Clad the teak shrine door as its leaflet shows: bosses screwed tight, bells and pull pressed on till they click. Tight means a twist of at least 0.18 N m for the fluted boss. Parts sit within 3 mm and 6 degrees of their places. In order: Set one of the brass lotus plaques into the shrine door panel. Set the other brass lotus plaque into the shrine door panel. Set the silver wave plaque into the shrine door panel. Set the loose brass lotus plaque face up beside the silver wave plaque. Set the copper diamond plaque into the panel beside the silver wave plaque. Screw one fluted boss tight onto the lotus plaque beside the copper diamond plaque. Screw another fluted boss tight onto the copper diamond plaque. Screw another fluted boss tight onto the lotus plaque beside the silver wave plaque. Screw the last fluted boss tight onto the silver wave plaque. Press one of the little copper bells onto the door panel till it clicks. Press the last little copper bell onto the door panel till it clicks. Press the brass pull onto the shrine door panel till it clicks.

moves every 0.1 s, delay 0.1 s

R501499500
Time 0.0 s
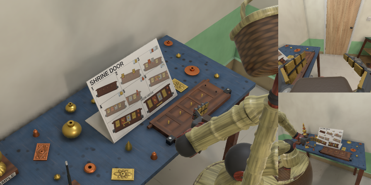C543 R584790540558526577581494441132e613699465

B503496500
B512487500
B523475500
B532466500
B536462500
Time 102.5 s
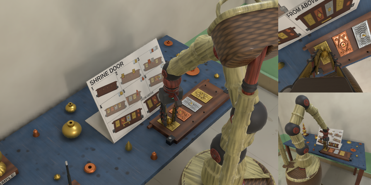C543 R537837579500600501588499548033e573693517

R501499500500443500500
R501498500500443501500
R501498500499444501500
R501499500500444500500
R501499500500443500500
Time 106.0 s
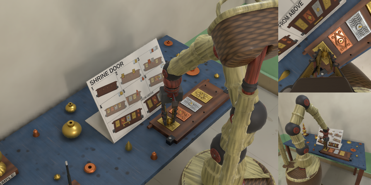C543 R537837579500600501600500507024e573693517

R500499499500556500500
R499499499500557500500
R499499499500557499500
R500499499500557500500
R500499499500557500500
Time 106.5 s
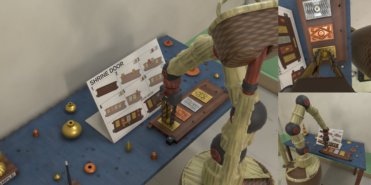C543 R537838579500600501549501413024e573693518

R500499500500557500500
R500499500500556500500
R500499500500556500500
R500499500500553500500e500502500
R500499500500534500500
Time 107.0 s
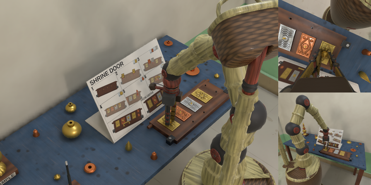C543 R537838579500600501460501408024e573693518

R500499500500513500500
hold
R500499499500500500500
hold
R500499500500500500510
R500499500500500500509
hold
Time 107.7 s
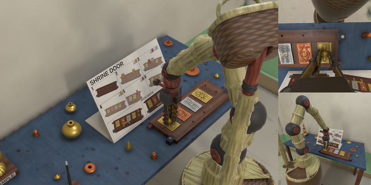C543 R537838579500600501434501425024e573694518

hold
hold
hold
R501498499500496500500
R501498499500477500500
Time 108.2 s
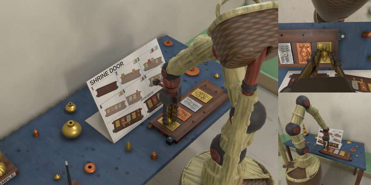C543 R536838579500600501434501425033e573694518

R501499499500456500500
R501499499500445501500
R501499499500443501500
R501498499500444501500
R501498498500444500500
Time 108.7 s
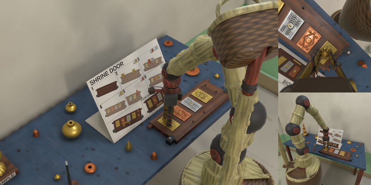C543 R536838579500600501521501402033e573694517

R501498499500443500500
R501499499500443500500
R501499499500443500500
R501499499500444500500
R501498500500444501500
